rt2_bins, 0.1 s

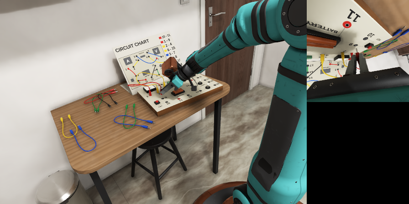R 590 186 840, 31 70 -64, -91 41 0, 10. Base. Camera -236 316 1298, 85 -7 -52, -17 -97 -15

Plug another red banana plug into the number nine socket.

0 128 128 126 128 128 128 255 128 128 128
